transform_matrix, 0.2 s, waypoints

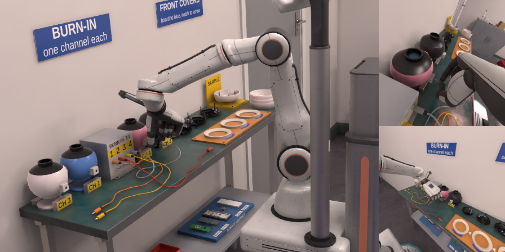R 584 -3 856, 26 0 -96, 0 -100 0, 0, tips 24 52 154, 26 78 156, 9 64 89, -15 61 79, -31 59 72. Base. Camera -492 1557 1537, 49 -82 -31, -87 -49 -7
matrix: 0.965 -0.001 0.264 0.584 -0.001 -1.000 0.000 -0.003 0.264 0.000 -0.965 0.856; gripper: 0.000; thumb: 0.024 0.052 0.154; index: 0.026 0.078 0.156; middle: 0.009 0.064 0.089; ring: -0.015 0.061 0.079; little: -0.031 0.059 0.072
base: 0.000 0.000 0.000

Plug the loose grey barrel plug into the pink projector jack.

matrix: 0.960 0.006 0.281 0.588 0.006 -1.000 0.002 -0.003 0.281 0.000 -0.960 0.858; thumb: 0.026 0.064 0.148; index: 0.028 0.067 0.150; middle: 0.009 0.064 0.088; little: -0.030 0.058 0.073
